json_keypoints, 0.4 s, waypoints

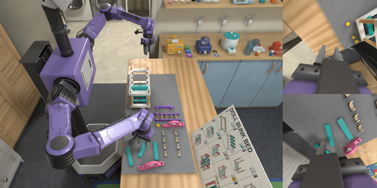R 436 -343 82, -1 0 -100, 91 -42 -1, 32. L 480 320 190, 0 -1 -100, -66 -75 0, 30. Base. Camera 434 -801 926, 0 69 -72, 100 -1 -1
{"right": {"points": [437.2, -343.0, 201.6, 412.7, -332.1, 81.8, 459.7, -353.9, 81.4]}, "left": {"points": [480.1, 320.5, 309.7, 463.5, 301.2, 189.8, 496.4, 338.4, 189.6]}, "base": [0.0, 0.0, 0.000]}

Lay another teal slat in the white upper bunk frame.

{"right": {"points": [436.8, -342.4, 142.3, 412.8, -333.0, 22.3, 460.8, -352.4, 22.3]}, "left": {"points": [480.1, 320.4, 309.7, 463.4, 301.2, 189.9, 496.4, 338.4, 189.6]}}
